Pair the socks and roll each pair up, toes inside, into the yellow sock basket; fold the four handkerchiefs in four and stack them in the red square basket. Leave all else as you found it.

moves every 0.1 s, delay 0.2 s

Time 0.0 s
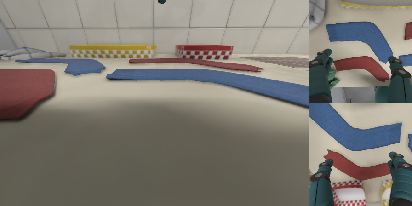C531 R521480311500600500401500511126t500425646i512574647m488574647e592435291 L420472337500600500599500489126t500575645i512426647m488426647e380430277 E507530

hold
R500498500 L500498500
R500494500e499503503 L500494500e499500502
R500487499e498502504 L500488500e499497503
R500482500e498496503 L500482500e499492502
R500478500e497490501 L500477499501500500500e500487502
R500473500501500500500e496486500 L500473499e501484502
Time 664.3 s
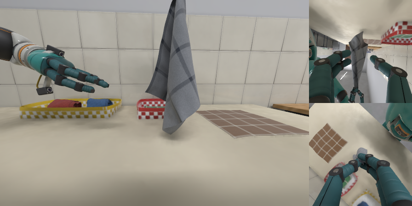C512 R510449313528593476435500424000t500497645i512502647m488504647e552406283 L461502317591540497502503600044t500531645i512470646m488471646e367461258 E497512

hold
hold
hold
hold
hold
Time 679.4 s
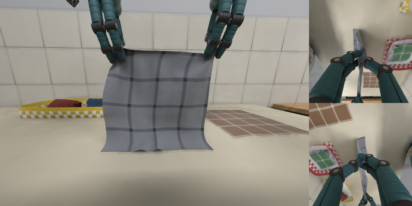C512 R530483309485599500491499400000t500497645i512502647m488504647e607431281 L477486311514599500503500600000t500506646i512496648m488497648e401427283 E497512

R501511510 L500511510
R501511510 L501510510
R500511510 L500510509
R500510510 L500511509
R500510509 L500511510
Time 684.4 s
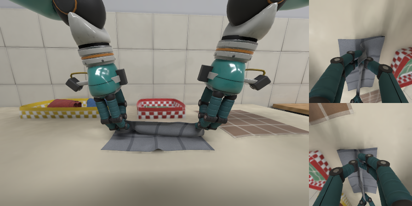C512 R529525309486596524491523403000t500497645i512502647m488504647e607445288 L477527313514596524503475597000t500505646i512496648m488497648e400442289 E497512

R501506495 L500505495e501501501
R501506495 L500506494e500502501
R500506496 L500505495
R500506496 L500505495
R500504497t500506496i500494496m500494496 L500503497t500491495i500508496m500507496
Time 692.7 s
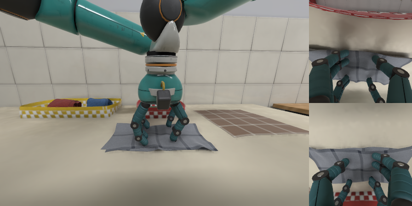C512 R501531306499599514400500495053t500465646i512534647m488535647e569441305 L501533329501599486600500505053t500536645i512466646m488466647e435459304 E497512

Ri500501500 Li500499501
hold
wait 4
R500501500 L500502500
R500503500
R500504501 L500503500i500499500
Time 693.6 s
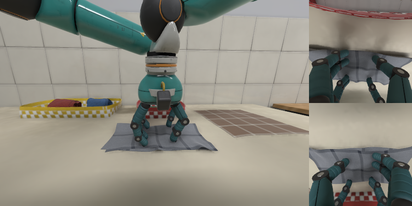C512 R501531306499599514400500495053t500465646i512535646m488535647e569442305 L501533329501599486600500505053t500536645i512465647m488466647e435459304 E497512

R500503501
R500503501
Ri500501501
R501503501 L500503500
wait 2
Rt500505500i500496501m500495500 Lt500495500i500504501m500505500
hold
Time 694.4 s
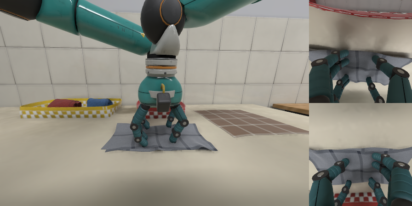C512 R501532306498599514400499494053t500465646i512534646m488535647e569442305 L501533329501599486600500505053t500536645i512465646m488466647e436459304 E497512

Ri500496501 Li500505501
Rt500505499i500496500m500497499 Lt500499500i500501500m500501500
Rt500510497i500492499m500493498 Lt500494499i500505499m500505499
Rt500512497i500489499m500491498 Lt500489497i500509498m500509498
Rt500511497i500489498m500491498 Lt500486496i500511498m500511497
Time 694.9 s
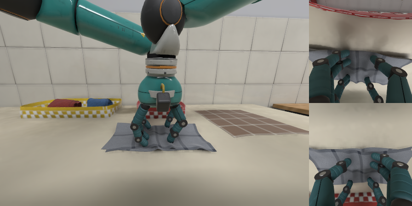C512 R501532306498599514400499494043t500471645i512532646m488529646e569442305 L500533329500599486600500505046t500531646i512467646m488470647e436459304 E497512

R501503500t500509498i500490499m500492499 Lt500489497i500510499m500509498
Rt500507498i500492499m500493499 L500502500t500492499i500508500m500507499
Rt500505500i500494500 L500502500t500494500i500507500m500506500
R501503500t500501501i500498501m500498501 L500503500
Rt500498502m500500501 Lt500500501i500502501m500502501
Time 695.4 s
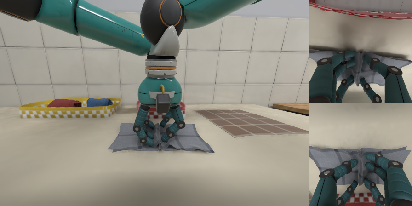C512 R501532306499599514400500495015t500486642i512518644m488517644e569442305 L500534329501599486600500505017t500515642i512480644m488482644e436459304 E497512

R501503501t500497502i500501502 Lt500502502i500500502m500500501
Rt500497502i500502502m500501501 Lt500503502i500498502m500499501
Rt500500501i500500501m500499500 Lt500500501i500500501m500501500
Rt500506498i500497500m500495499 Lt500495498i500503500m500504499
Rt500508497i500496500m500494498 Lt500496499
Rt500506498m500495499 Li500502501m500502500
Rt500501500i500499501m500499500 Lt500501501i500499502
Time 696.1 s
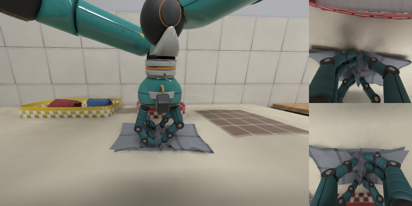C512 R501532306499599514400499495011t500487643i512515644m488515645e569443305 L500534329501599486600500505010t500513643i512485644m488486645e435459304 E497512

R501503500t500498501i500501502m500501501 Lt500502501m500499501
Rt500497501i500502502m500502501 Lt500503502i500498502
Rt500497501i500503502m500502501 Lm500499501
Rt500498501 Li500497502
Rm500501501 Li500498502
Lt500501500
Rt500499501m500501501 L500504499
Lm500501500
Rt500503499i500500501m500497499 L501503500499500500500t500496499i500501500m500504499
R501503500t500507497i500497500m500493497 Lt500492497i500504499m500507497
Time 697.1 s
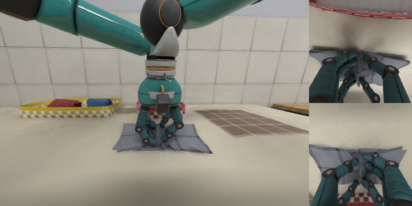C512 R501532307499599515400500495010t500486644i512512644m488515646e569443305 L500533329501599487600500505011t500514644i512486645m488486646e435459304 E497512

R501502500t500510496i500495499m500491497 L500502500t500490496i500506498m500508497
Lt500492497i500506499m500507498
Ri500496500 Lt500494498
Rm500496499
Rt500506498 Lt500494498i500505499m500505499
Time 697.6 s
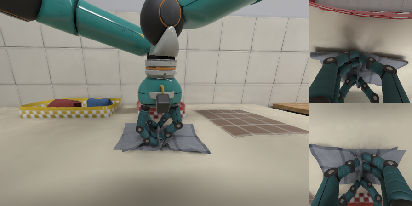C512 R501532306499599514400500495001t500492642i512510643m488509644e569443305 L500534329501599486600500505000t500508642i512489644m488492644e436459304 E497512

Ri500496499m500495498
R501503500 Lt500493497m500505498
Ri500495499 Li500506499m500506498
hold
R501501500500501500500 L500501500
R501495500500502499500t500507497 L501496500t500492497i500506498
R501489500500502499500 L501491500499501500500
R500485500t500505498i500497499m500497499 L500486500i500506498m500506498
R500485499t500501500i500500501m500500501 L500486500500501500500t500493497
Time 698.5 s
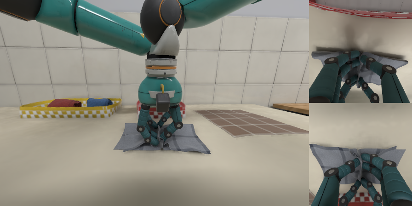C512 R501532306500599514400500496000t500492643i512509644m488508644e569442305 L501533329501599486600500505000t500507643i512491645m488493645e436459304 E497512

R500486499t500500501 L500486500
R500487500 L500487500m500507497
R500487500t500501500i500499500m500498500 L500486501i500505498
R500486501t500502499i500498499 L500486500
R500486501 L500486500
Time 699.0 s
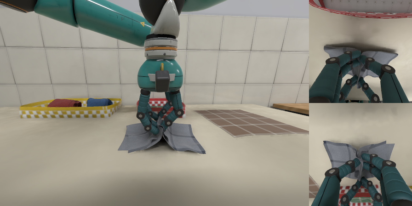C512 R501524306500599515400500497000t500492644i512510646m488509645e570438303 L501526328501599485600500503000t500506643i512493645m488493645e435455304 E497512

R500486500 L500486500499499500500
R500485500501499500500e502489495 L500485501
R501485501 L500485501500498500500
R501484501500498500500 L500485501500498500500
R501484501 L500484501500498500500
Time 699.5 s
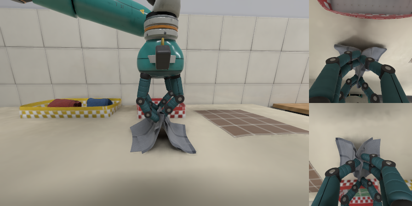C512 R501516306500599515400500496000t500492644i512509645m488508646e572434301 L501518329501599485600500504000t500506643i512493644m488493645e435451303 E497512

R501484501500498500500 L500483501
R501484501500498500500 L500484501500498500500
R502483501500498500500 L499484501499498500500
R502484501500498500500 L499484501499498500500
R501484501500498500500 L500484501500498500500
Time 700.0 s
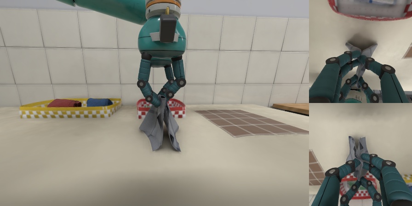C512 R502508307499599515400500493000t500492644i512509645m488508646e574430299 L501509329502599485600500508000t500506643i512493644m488493645e435447302 E497512

R501485502500497500500 L499485501500497500500
R503486502500496499500e504492494 L499486501500496500500
R503488503500494499500 L499487502500494500500
R504490503501492499500 L498489502500492500500
R505491504501490500500 L496492503500490499500
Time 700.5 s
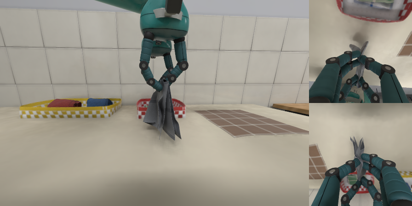C512 R503499308498599515401500488000t500492644i512509645m488508646e577427296 L500501330502599484599500513000t500506643i512493644m488493645e435444301 E497512

R506493506500488499500 L496494503500488499500e493493497
R506495507500487499500 L496495503500487499500
R506496507500486499500 L496495503500486499500
R506496507500486499500 L496496502500486499500
R506496507500486499500 L495495502501485499500
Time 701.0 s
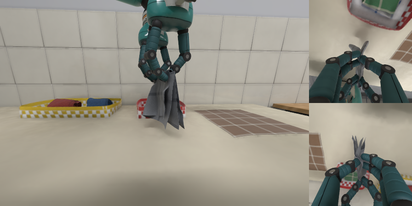C512 R506495310497599516405502468000t500492643i512509645m488508646e581427295 L499496331507599486595498532000t500506643i512493644m488493645e432440300 E497512

R506495508501486499500 L495496503501485499500
R506495508501486499500 L496496502500486499500
R506496508501486499500 L497495502500486499500
R506496508500486499500t500502500 L497495502501486500500
R505496509500486499500e506501498 L496496501501486500500
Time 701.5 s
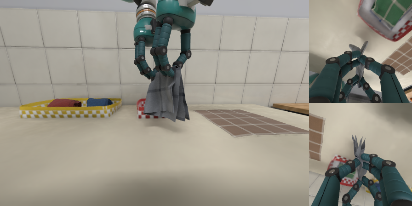C512 R509492314494599515417504445000t500492643i512509645m488508645e586429294 L496494332512599489583496556000t500506643i512493644m488493645e427438298 E497512

R505496509501486499500 L496496501501486499500
R505497509501485499500m500498499 L497497501501486499500
R505498509501485499500t500502499i500498500 L497498501501486499500
R504498510501486499500 L498498501501486499500
R504498510501486499500 L498498500501485499500
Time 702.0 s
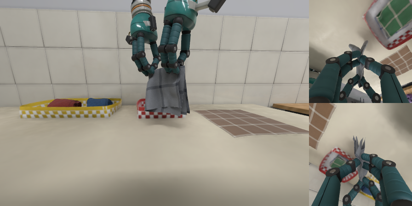C512 R512490319492599515435506425000t500493644i512509645m488508646e589431294 L495492333515599494565494576000t500506643i512493644m488493645e423436297 E497512

R504499510502486499500 L498498500501485499500
R504499510502486499500 L498499500501486499500
R503499511502486499500 L498499501502486499500e495492495
R503499511501486500500 L498499501502486499500
R503499511501486500500 L499499500501486500500
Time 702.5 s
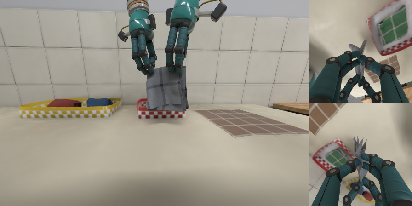C512 R514489324489598515457509410000t500493644i512509646m488508645e591434294 L494491334518598501542492590000t500506643i512493644m488493645e420434295 E497512

R503499511502486500500e502502500 L500500500501486500500
R502499511502486499500e501501500 L500499500502486500500
R502499511502486499500e500503501 L499498500502486499500
R502500511502486500500e500505502 L499499500502486499500
R502499512502486500500e501503501 L500499500501486500500
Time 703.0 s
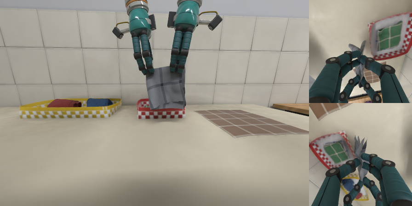C512 R515489330486598514482512402000t500493644i512509646m488508645e592436294 L493491334517598508517489598000t500506643i512493644m488493645e419430292 E497512

R502499510501488500500 L501499500501487500500
R501500505500493500500 L501500500
hold
Ri500498499
R500500500
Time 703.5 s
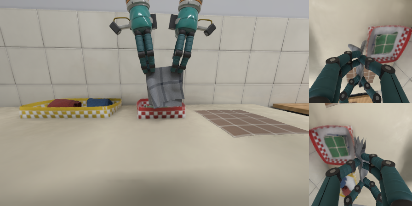C512 R516488335483598513504514401000t500493644i512509646m488508645e592437295 L493490334516598514495486599000t500506643i512493644m488493645e419427291 E497512

hold
hold
hold
hold
hold
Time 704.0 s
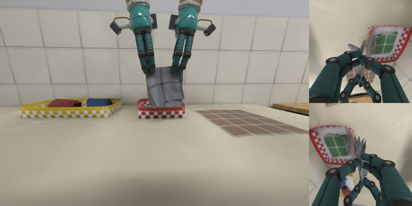C512 R516488335483598513504514401000t500493644i512509646m488508645e592437295 L493490334516598514496486599000t500506643i512493644m488493645e419427291 E497512

hold
hold
hold
hold
hold
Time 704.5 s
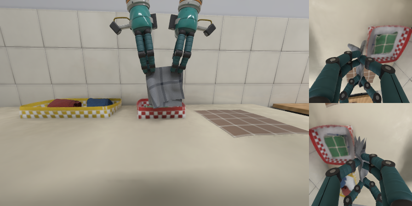C512 R516488335483598513504514401000t500493644i512509646m488508645e592437295 L493490334516598514496486599000t500506643i512493644m488493645e419427291 E497512

hold
hold
hold
hold
hold
hold
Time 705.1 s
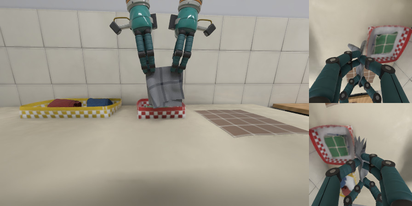C512 R516488335483598513504514401000t500493644i512509646m488508645e592437295 L493490334516598514496486599000t500506643i512493644m488493645e419427291 E497512

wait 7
R499500509502500500500 L498499508502499500500
R498499517504500500500 L497499517504499500500
R497499521505500500500 L497499521505500500500
R497499521505500501500t500503499 L497499522505500500500
R497500521505500501500 L497499521505500500500
R497499520505500500500 L497499520505500500500
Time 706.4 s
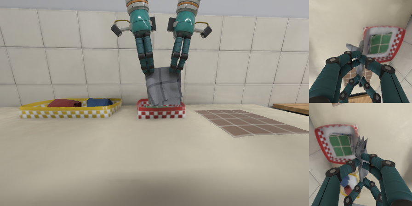C512 R515488341483597518504518402000t500492644i512509646m488508645e590438297 L493490340515597519495482598000t500506643i512493644m488493645e420428292 E497512

R497499520505500500500 L497499520505500500500
R497499521505500501500 L496499521505500500500
R497499521505500501500e493500503 L496499521505500500500
R497499521505500500500e492499503 L497498521505500500500
R497499520505500500500e493501503 L497499521505500500500
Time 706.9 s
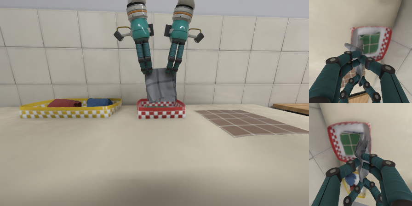C512 R513487352482595526504527404000t500493644i512509646m488508645e587440299 L491489351515595527495473596000t500506643i512493644m488493645e421430293 E497512

R497499520505500501500e493503504 L497499520505500500500
R497499521505500501500e493504504 L497500520505500500500
R497499521505500501500e493502503 L497498521505500500500
R497500520505500500500 L497499520505500500500
R497500519505499500500 L497500519505500500500
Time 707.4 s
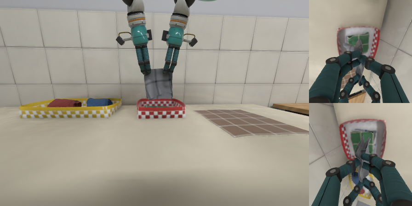C512 R511487364481592534504535406000t500493644i512509646m488508645e583440301 L489488363515592535495465594000t500506643i512493644m488493645e423432295 E497512

R498501518505500500500 L497501518505500500500
R498503517505500500500 L497503518504500500500e505502502
R498505516504500500500 L498504517504500500500
R499505516504500501500 L498503516504500500500
R498505515504500501500 L498505515504500500500
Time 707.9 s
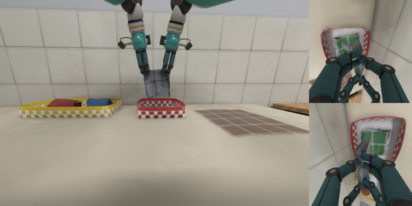C512 R510487374481589542504543410000t500493644i512509646m488508645e578442303 L487489373515589543495458590000t500506643i512493644m488493645e426434296 E497512

R498504515504500500500 L498504515505500500500
R498504516504500500500 L498504515505500500500
R498505516504500500500 L498504516504500500500
R498505515504500500500 L498505516504500500500
R498504515504500500500 L498504515504500500500
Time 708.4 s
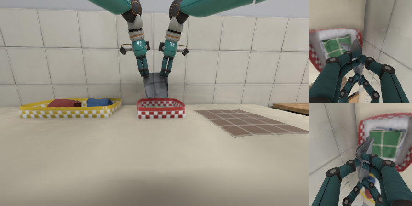C512 R509489383480586548504549413000t500493644i512509646m488508645e575445305 L486491382515586549496451587000t500506643i512493644m488493645e428437298 E497512

R498505514504500500500 L498505514504500500500
R499506512504500500500 L498505512503500500500
R499506509 L499506509502500500500
R499506506 L499506506502500500500
R499507503501500500500 L499507504
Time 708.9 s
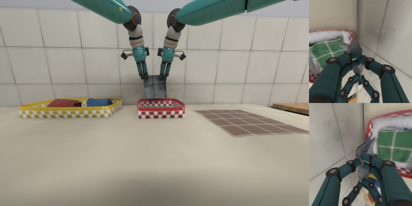C512 R508492391480582553504555417000t500493644i512509646m488508645e572449306 L485494390515582555496445584000t500506643i512493644m488493645e430441300 E497512

R500508501 L499508502
R501509501e501502500 L500508501
R501508501 L500508501
R500508501 L500508501
R500509500 L500509500
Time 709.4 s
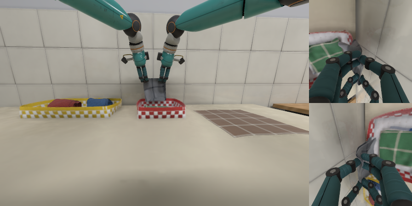C512 R508496393480581554504556417000t500493644i512509646m488508645e571451307 L485498392515581556496444583000t500506643i512493644m488493645e431443300 E497512

R500508498499500500500 L500508498499500500500
R501508497 L501508497
R502508496499500500500 L501508496498500500500
R502508495498500500500 L501509495
R501508495498500500500 L501508495498500500500
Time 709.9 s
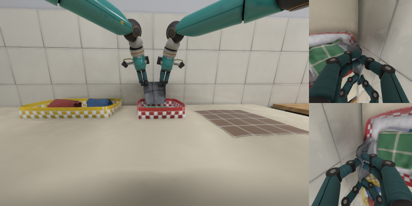C512 R508501392480582554504555417000t500493644i512509646m488508645e571453307 L485502391515582555496445583000t500506643i512493644m488493645e431445301 E497512

R501508495498500500500 L501508494498500500500
R502508494498500500500 L502508494498500500500
R502508493497500500500 L502509493497500500500
R503509492497500500500 L502509493497500500500
R503509493496500500500 L502508493497500500500
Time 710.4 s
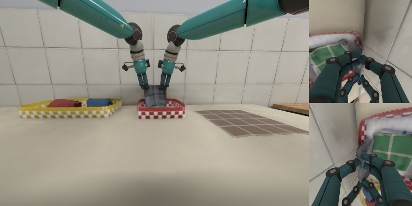C512 R508505389480584551504553415000t500493644i512509646m488508645e573454307 L486507388515584552496448585000t500506643i512493644m488493645e430446301 E497512

R503508493496500499500e501497499 L502508493497500500500
R502508492497500499500e502497499 L503508492496500500500
R502507492497501500500 L502508492496500500500
R503508492496501500500 L503508492497500500500
R503507493497500500500 L502507493497500500500
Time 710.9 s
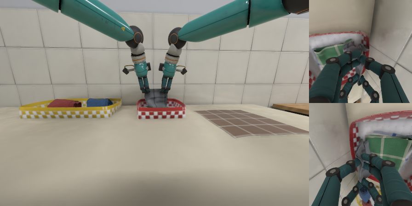C512 R510510385481587546504548412000t500493644i512509646m488508645e575454307 L487511384515587547496453588000t500506643i512493644m488493645e430448301 E497512

R502509493497500499500 L502509493496500500500
R502509493496500499500 L502508493496500500500
R502509492496500500500 L502508492497500500500
R502508492496500500500 L501508492497500500500
R501508492497500500500 L500509492496499500500
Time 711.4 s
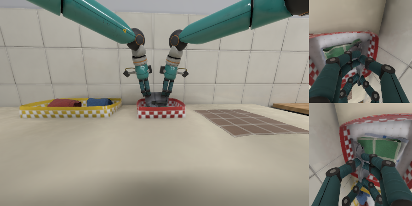C512 R511514381482590540504542409000t500493644i512509646m488508645e576455307 L489515380515590541496459591000t500506643i512493644m488493645e431449302 E497512

R501508493497500499500 L501509492496499500500
R501508493496500499500 L501509493497500500500
R501508493496500500500 L501508493497500500500
R501508492496500500500 L501508492496500500500
R502508492497500500500 L502508492496500500500
